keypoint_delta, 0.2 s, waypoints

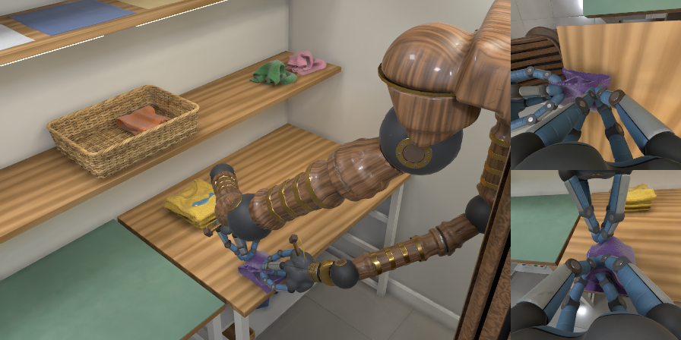R 6 1121 1128, -76 40 51, 61 70 36, 2, tips 0 -7 180, 12 0 181, -7 14 180, -20 -1 180. L -67 1116 1190, 20 96 -19, -98 19 -4, 3, tips 0 8 181, 7 -3 182, 2 -15 180, -9 -1 182. Base. Camera 1196, -2 55 83, 100 3 0

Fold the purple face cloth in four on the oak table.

R492502506503503502497497499t500517489i474500484m507476485r526501485 L493501508504499500495501499t500464473i447503457m498545463r550501457 B500500500
